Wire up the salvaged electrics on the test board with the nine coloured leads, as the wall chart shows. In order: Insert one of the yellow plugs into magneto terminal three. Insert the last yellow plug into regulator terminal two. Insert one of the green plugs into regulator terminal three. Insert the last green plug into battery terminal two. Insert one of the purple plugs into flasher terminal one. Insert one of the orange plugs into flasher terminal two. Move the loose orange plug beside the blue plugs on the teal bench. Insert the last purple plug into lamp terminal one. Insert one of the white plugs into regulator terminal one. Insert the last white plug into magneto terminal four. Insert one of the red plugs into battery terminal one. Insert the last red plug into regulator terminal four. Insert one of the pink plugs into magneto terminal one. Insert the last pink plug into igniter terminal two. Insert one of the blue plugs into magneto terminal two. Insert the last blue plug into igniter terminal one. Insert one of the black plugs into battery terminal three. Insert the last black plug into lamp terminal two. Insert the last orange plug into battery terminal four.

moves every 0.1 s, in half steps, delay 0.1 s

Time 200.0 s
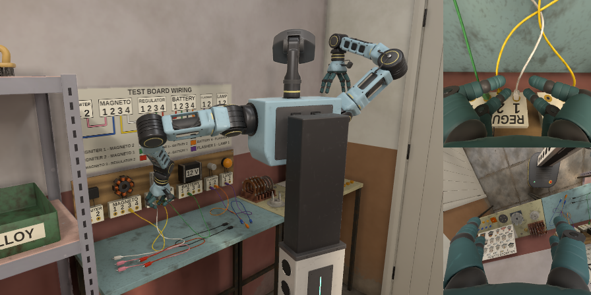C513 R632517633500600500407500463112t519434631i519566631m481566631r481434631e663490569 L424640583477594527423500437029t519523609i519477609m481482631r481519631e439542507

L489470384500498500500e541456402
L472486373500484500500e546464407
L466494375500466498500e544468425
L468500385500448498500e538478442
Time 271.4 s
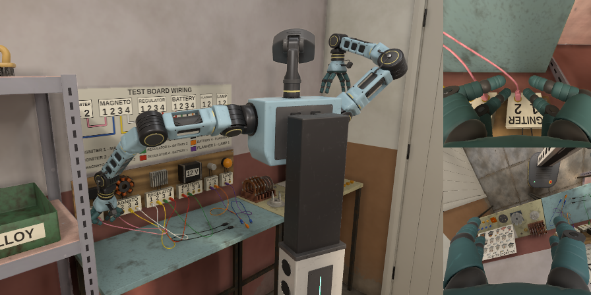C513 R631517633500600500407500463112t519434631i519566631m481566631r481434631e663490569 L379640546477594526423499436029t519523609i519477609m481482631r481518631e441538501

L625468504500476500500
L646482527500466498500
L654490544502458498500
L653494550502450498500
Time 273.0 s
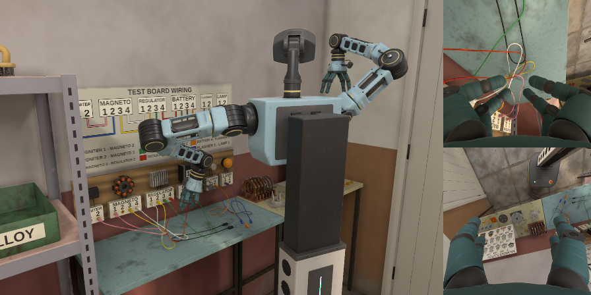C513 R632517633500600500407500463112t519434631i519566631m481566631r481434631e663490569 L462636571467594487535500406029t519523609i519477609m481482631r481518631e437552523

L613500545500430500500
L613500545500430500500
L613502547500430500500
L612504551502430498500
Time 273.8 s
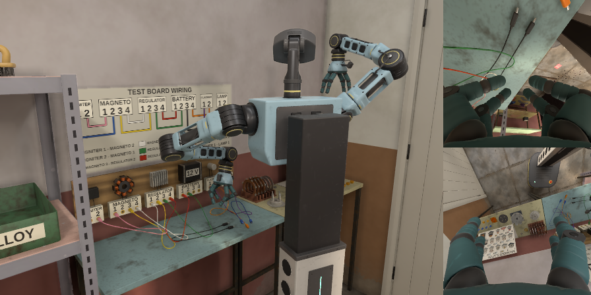C513 R632517633500600500407500463112t519434631i519566631m481566631r481434631e663490569 L497638588485594468590500457029t519523609i519477609m481482631r481518631e450569556

L601524575500438500500
L600530581502442500500
L600534585502444498500
L598544585504450499500
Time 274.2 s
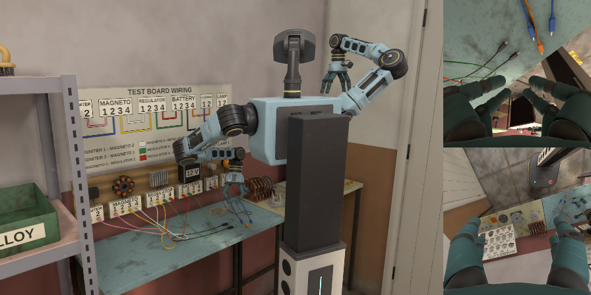C513 R632517633500600500407500463112t519434631i519566631m481566631r481434631e663490569 L514643600495593464599500488029t519523609i519477609m481482631r481518631e462576568

L592552582504456499500
L578560568504466501500
L560566552504474501500
L534560531
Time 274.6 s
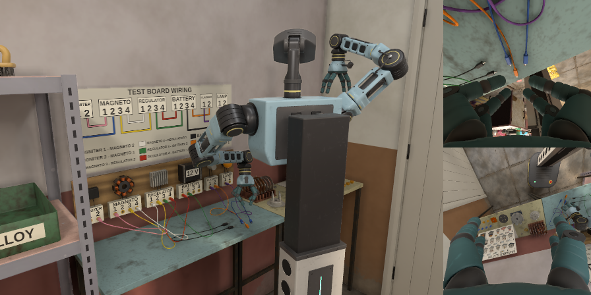C513 R632517633500600500407500463112t519434631i519566631m481566631r481434631e663490569 L527651612503593464600500510029t519523609i519477609m481482631r481518631e478581575

L514550514
L501532504
L498518500
hold
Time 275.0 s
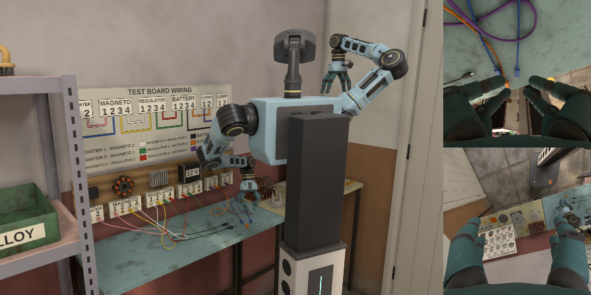C513 R632517633500600500407500463112t519434631i519566631m481566631r481434631e663490569 L530658614504594465599500513029t519523609i519477609m481482631r481518631e482582576

hold
hold
L498500498
hold
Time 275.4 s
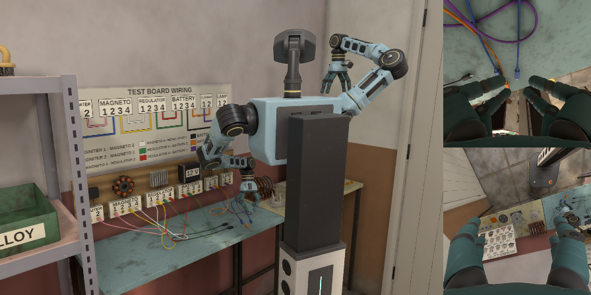C513 R632517633500600500407500463112t519434631i519566631m481566631r481434631e663490569 L530658614504594465599500513029t519523609i519477609m481482631r481518631e482583576

hold
hold
hold
L496500498
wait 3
L499504496e499496504
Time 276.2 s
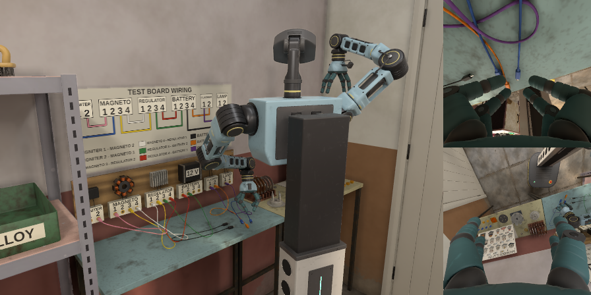C513 R632517633500600500407500463112t519434631i519566631m481566631r481434631e663490569 L529658614504594466599500513029t519523609i519477609m481482631r481518631e482583576

L499510496
L499520496500502498500
L499530496
L499540496500504498500
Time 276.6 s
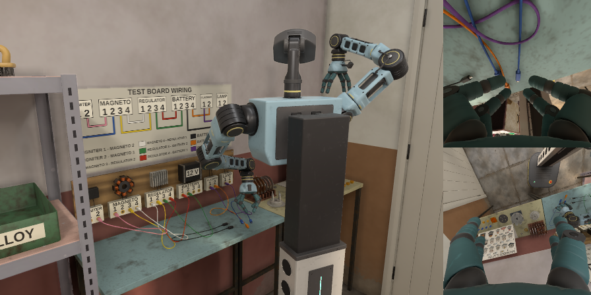C513 R632517633500600500407500463112t519434631i519566631m481566631r481434631e663490569 L529661614505594465599500512029t519523609i519477609m481482631r481518631e483583576

L499544496500504500500
L501542496
L501538496
L500528498
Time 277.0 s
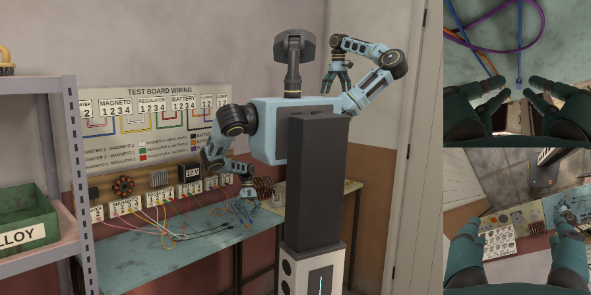C513 R632517633500600500407500463112t519434631i519566631m481566631r481434631e663490569 L529667614504594465599500510029t519523609i519477609m481482631r481518631e486584576

L498520498
hold
hold
L500502498
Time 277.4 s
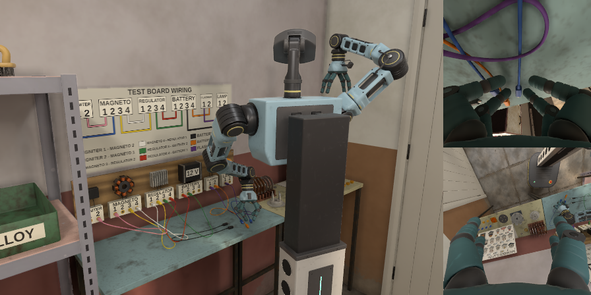C513 R632517633500600500407500463112t519434631i519566631m481566631r481434631e663490569 L529670614504594465599500510029t519523609i519477609m481482631r481518631e488585576

hold
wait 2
Lm500508500r500492500
Lm500510500r500490500
hold
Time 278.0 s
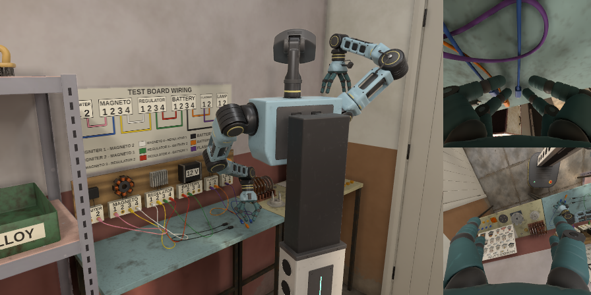C513 R632517633500600500407500463112t519434631i519566631m481566631r481434631e663490569 L529671614504594465599500510029t519523609i519477609m481485631r481515631e489585576

Lm500506500r500494500
Lm500509498r500491498
Lm500512497r500487497
Lm500514496r500485495
Lm500516494r500483493
Lm500518492r500482492
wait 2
L499488492
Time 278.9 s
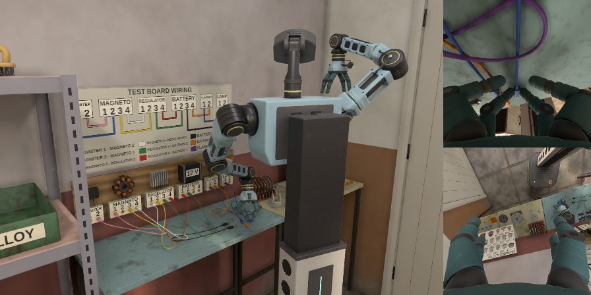C513 R632517633500600500407500463112t519434631i519566631m481566631r481434631e663490569 L529670614504594465599500510029t519523609i519477609m481489633r481511633e489585576

L498474482500502500500
L497452463500506500500
L489436442500514500500
L476434416500524500500e416484467
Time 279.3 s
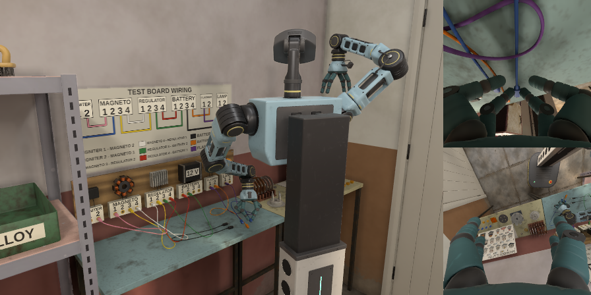C513 R632517633500600500407500463112t519434631i519566631m481566631r481434631e663490569 L529666611503594465600500509029t519523609i519477609m481489633r481511633e482585573

L461440398500534500500e409480458
L442454388498542500500e407478452
L427466390498548500500e412476448
L416476397496554499500
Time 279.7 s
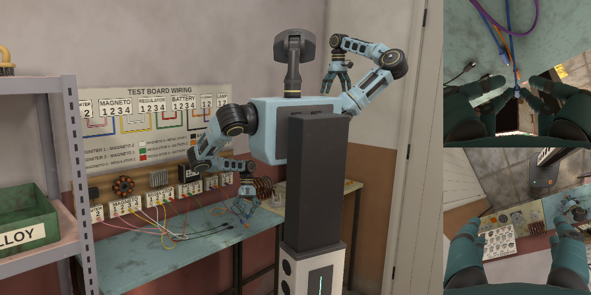C513 R632517633500600500407500463112t519434631i519566631m481566631r481434631e663490569 L524658598498594466600500494029t519523609i519477609m481489633r481511633e471582568

L409482404496558499500
L407486409496562501500
L404490413498564502500
L404490415498566502500
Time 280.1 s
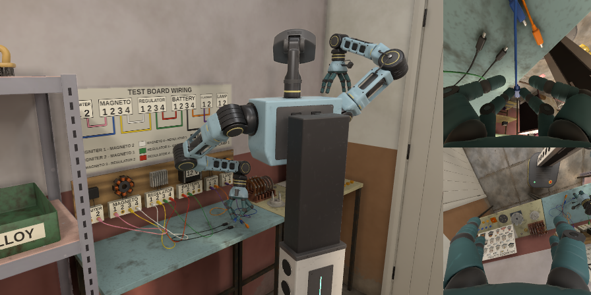C513 R632517633500600500407500463112t519434631i519566631m481566631r481434631e663490569 L509654581486594469592500460029t519523609i519477609m481489633r481511633e455576557

L406492415498566500500e440452436
L408492418498568500500e442448432
L410492418498568502500e447446427
L410492418500568502500e452444415
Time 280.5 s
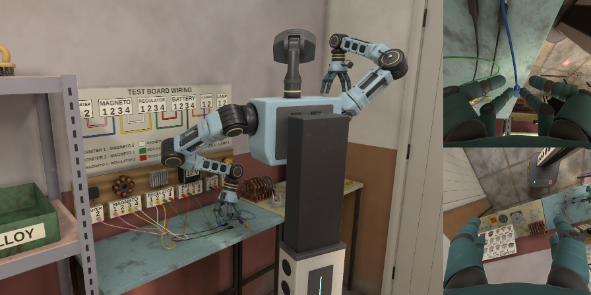C513 R632517633500600500407500463112t519434631i519566631m481566631r481434631e663490569 L493653569476594475571500430029t519523609i519477609m481489633r481511633e445569546

L410492418500568502500
L408492416500568502500
L408492416500570502500
L408490418498570500500
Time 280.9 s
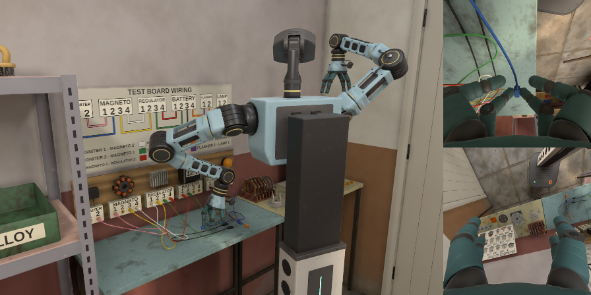C513 R632517633500600500407500463112t519434631i519566631m481566631r481434631e663490569 L478652556468594487540501409029t519523609i519477609m481489633r481511633e439559529

L405490419498570502500
L399488425500568502500
L394486434500568502500
L386480447500568502500
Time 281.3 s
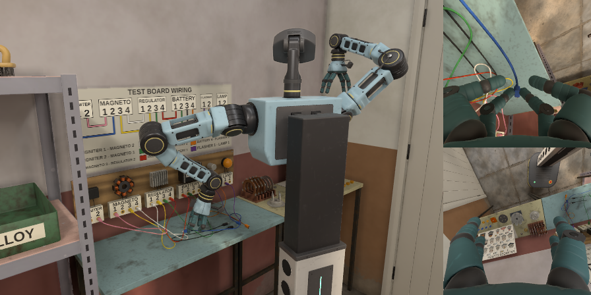C513 R632517633500600500407500463112t519434631i519566631m481566631r481434631e663490569 L465651546465594497508500400029t519523609i519477609m481489633r481511633e439549512

L380476462500568502500
L375472484500566502500
L373468502500564502500
L374466522500562502500
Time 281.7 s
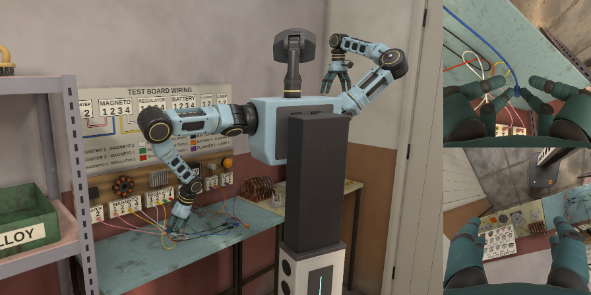C513 R632517633500600500407500463112t519434631i519566631m481566631r481434631e663490569 L444647539467594511468500405029t519523609i519477609m481489633r481511633e447532491

L374464538502560502500
L372464552502558500500
L371468560502554500500
L373478566502548502500
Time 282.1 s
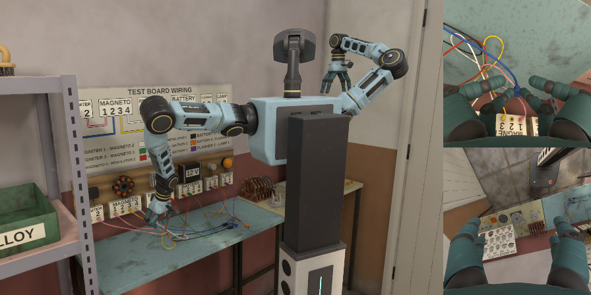C513 R632517633500600500407500463112t519434631i519566631m481566631r481434631e663490569 L424642545473594521439500421029t519523609i519477609m481489633r481511633e447526493

L378490571504540502500
L392504569504528502500
L412516561504518502500
L438520546502510502500
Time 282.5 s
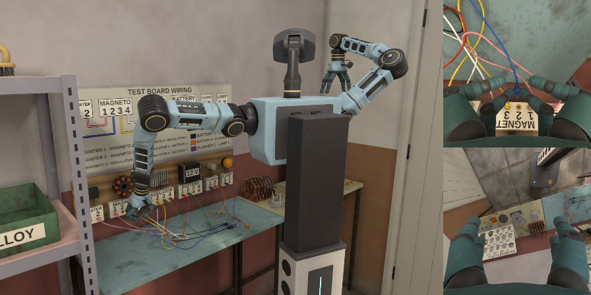C513 R632517633500600500407500463112t519434631i519566631m481566631r481434631e663490569 L407641555477594527425501434029t519523609i519477609m481489633r481511633e443528499

L462520529
L480512516
L491506507
hold
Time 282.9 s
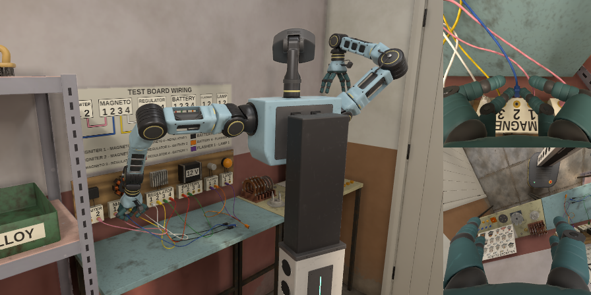C513 R631517633500600500407500463112t519434631i519566631m481566631r481434631e663490569 L398644561478593528422501438029t519523609i519477609m481489633r481511633e440536504

L500500500
hold
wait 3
L504500501
hold
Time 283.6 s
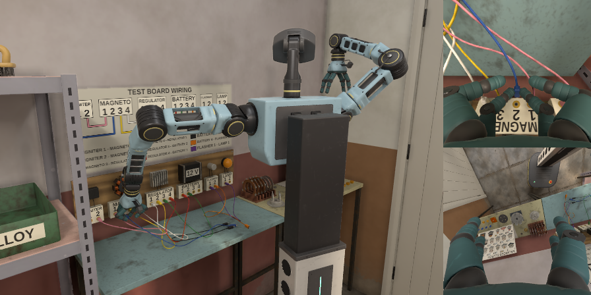C513 R632517633500600500407500463112t519434631i519566631m481566631r481434631e663490569 L398644561478593528422500438029t519523609i519477609m481489633r481511633e440536504

L504498501
L504498499
hold
hold
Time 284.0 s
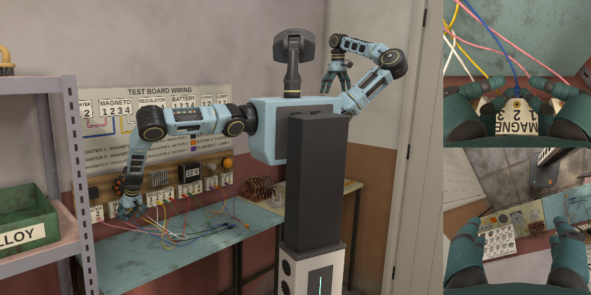C513 R632517633500600500407500463112t519434631i519566631m481566631r481434631e663490569 L399644562478593528422500438029t519523609i519477609m481489633r481511633e440536504

hold
L500496502
L498494504
L495490509500502500500
L493490511
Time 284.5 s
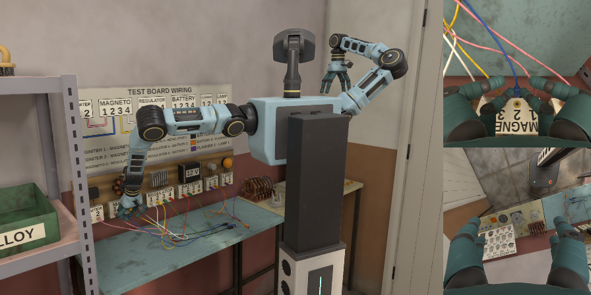C513 R632517633500600500407500463112t519434631i519566631m481566631r481434631e663490569 L398644562478593528422500438029t519523609i519477609m481489633r481511633e440536504

L490490515498502498500
L490492515498502498500
L490494515
L488496515
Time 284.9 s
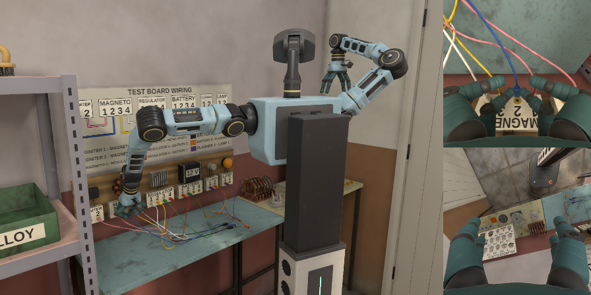C513 R632517633500600500407500463112t519434631i519566631m481566631r481434631e663490569 L397643564479594528421501438029t519523609i519477609m481489633r481511633e440537504

L490498515
L488500513
L490500513
L490500515
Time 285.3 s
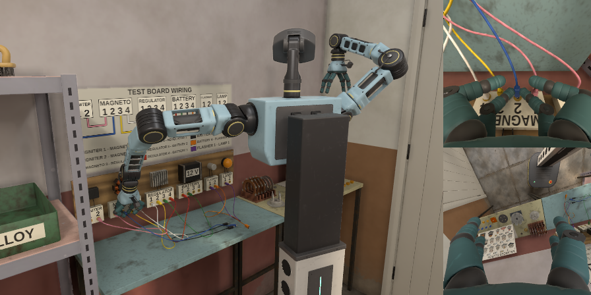C513 R632517633500600500407500463112t519434631i519566631m481566631r481434631e663490569 L395643566479594527421501439029t519523609i519477609m481489633r481511633e439539506

L488500517
L486502518
L486504518
L490504515
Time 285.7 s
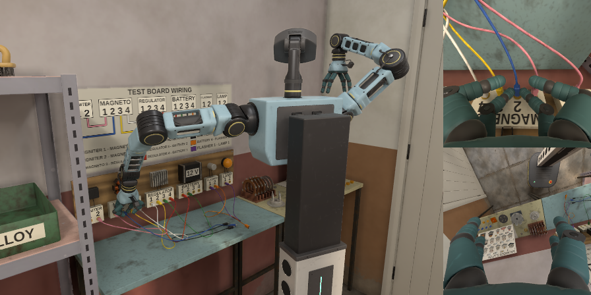C513 R632517632500600500407500463112t519434631i519566631m481566631r481434631e663490569 L393643568479594528421501439029t519523609i519477609m481489633r481511633e439541507

L492502513
L493502511
hold
L495502507
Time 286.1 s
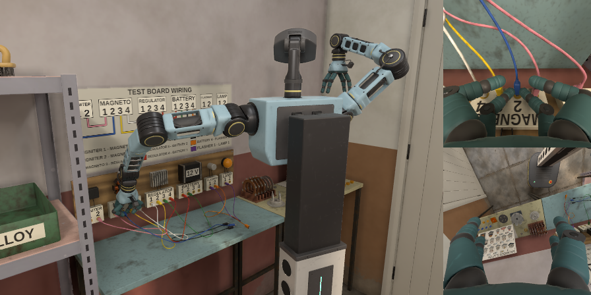C513 R632517632500600500407500463112t519434631i519566631m481566631r481434631e663490569 L393643569479594527421500439029t519523609i519477609m481489633r481511633e439542508

L497500506
L498500504
hold
hold
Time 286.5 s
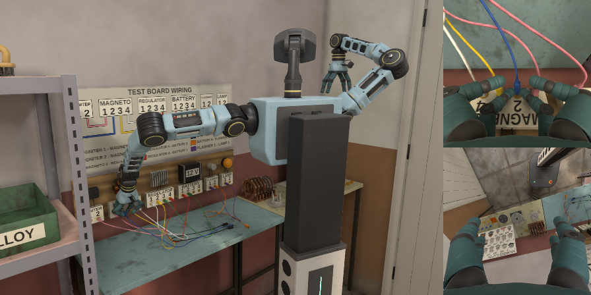C513 R632517633500600500407500463112t519434631i519566631m481566631r481434631e663490569 L393643569479594527421500439029t519523609i519477609m481489633r481511633e439542508

hold
hold
L497502506
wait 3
L502500498
L509500489
L517500480
L526500471
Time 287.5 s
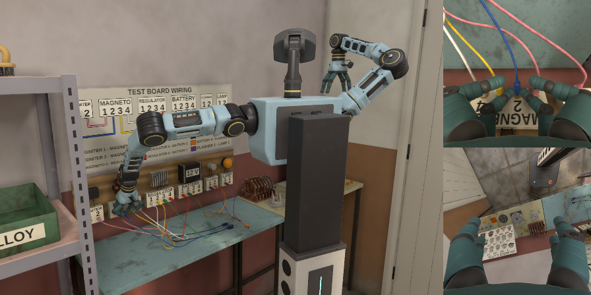C513 R632517633500600500407500463112t519434631i519566631m481566631r481434631e663490569 L393643569479594528421501439029t519523609i519477609m481489633r481511633e439541507

L531498464
L531496466
L524498473
L517498480
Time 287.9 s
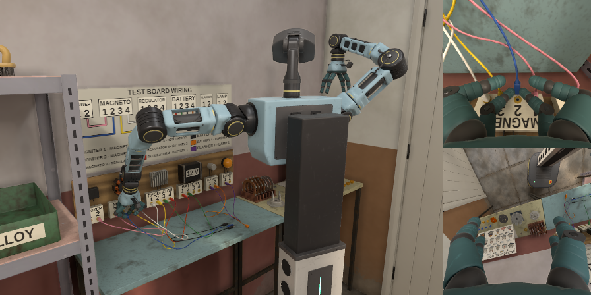C513 R632517633500600500407500463112t519434631i519566631m481566631r481434631e663490569 L397643563479594528421500439029t519523609i519477609m481489633r481511633e440536504

L509500489
hold
hold
hold
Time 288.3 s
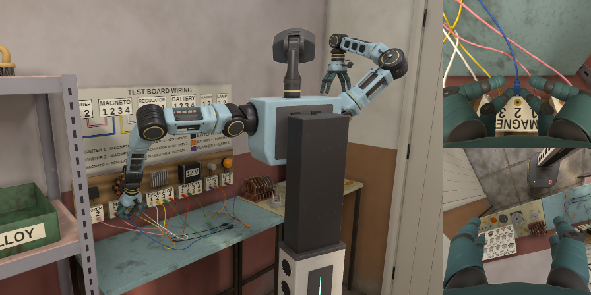C513 R632517633500600500407500463112t519434631i519566631m481566631r481434631e663490569 L399643562479594528421501439029t519523609i519477609m481489633r481511633e440535504

L502498498
hold
L502498498
hold
L500498500498500500500
L491496511491500495500
L483492524483500488500
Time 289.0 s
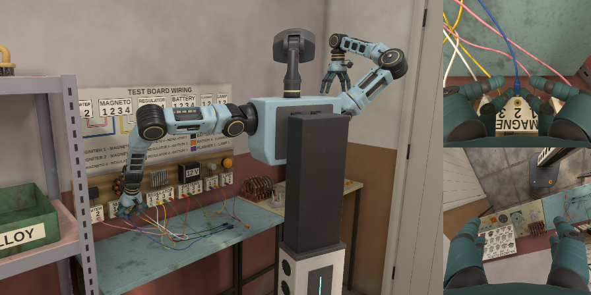C513 R632517633500600500407500463112t519434631i519566631m481566631r481434631e663490569 L398643562480594526421500439029t519523609i519477609m481489633r481511633e440536504

L480492528482500486500
L483492526484500486500
L485494520485500488500
L488492519489500491500
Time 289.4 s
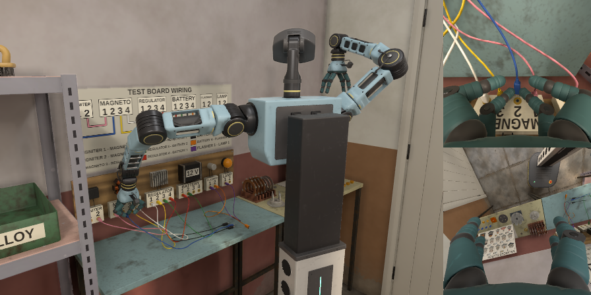C513 R631517633500600500407500463112t519434631i519566631m481566631r481434631e663490569 L395642566487598517421501439029t519523609i519477609m481489633r481511633e439542508

L490494515493500495500
L490496513
L493498511
L493498511
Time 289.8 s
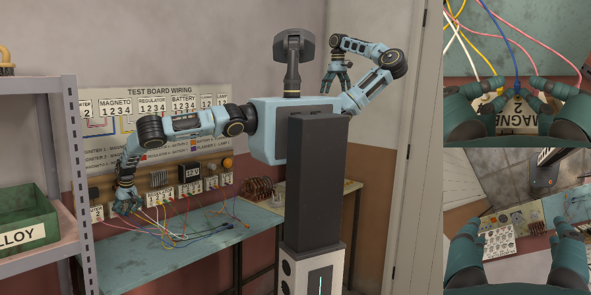C513 R632517633500600500407500463112t519434631i519566631m481566631r481434631e663490569 L393642568490598514421500439029t519523609i519477609m481489633r481511633e438545510

L495500507
L495500507
hold
hold
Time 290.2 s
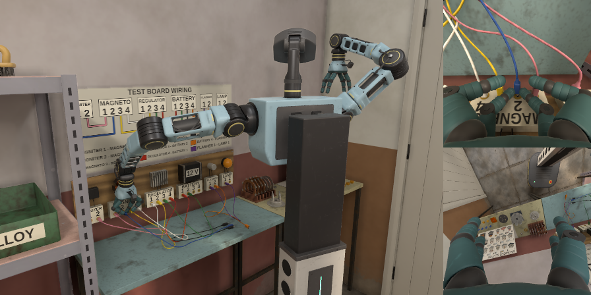C513 R632517633500600500407500463112t519434631i519566631m481566631r481434631e663490569 L393641569490598514421500439029t519523609i519477609m481489633r481511633e438546511

hold
L500500500
L504500497
L503500494
